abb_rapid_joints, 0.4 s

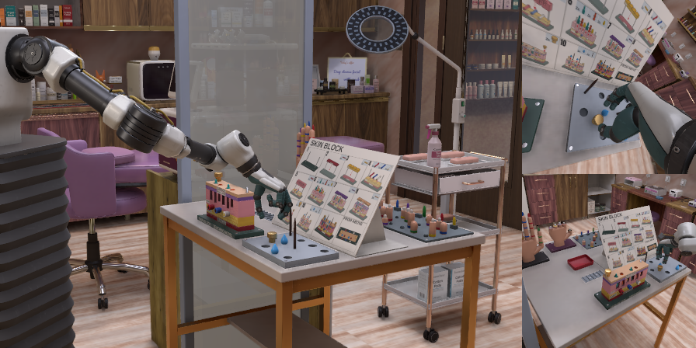R joints -16 62 84 26 -55 75, 342 -666 97, 0 1 -100, 47 -88 -1, 37, tips 15 21 124, 23 72 126, 6 72 125, -10 40 66, -22 39 59. Torso joints 438. Base. Camera -1438 -1453 588, 89 41 -19, 42 -91 0
MoveAbsJ [-16.4,61.9,84.0,25.9,-54.6,74.6], vmax, fine, tool0;
g_MoveTo 36.7;
Set_thumb [14.9,20.6,124.0];
Set_index [23.4,72.3,125.9];
Set_middle [6.5,72.5,124.9];
Set_ring [-9.8,39.7,66.4];
Set_little [-21.7,38.8,59.1];
Set_torso [437.9];
Set_base [0.0,0.0,0.0];

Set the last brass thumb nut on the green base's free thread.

MoveAbsJ [-13.7,58.0,81.0,23.2,-53.9,71.8], vmax, fine, tool0;
g_MoveTo 36.5;
Set_thumb [14.4,20.3,123.9];
Set_index [23.4,72.2,125.9];
Set_middle [6.9,72.5,124.8];
Set_ring [-9.8,39.8,66.6];
Set_little [-21.4,38.9,58.6];
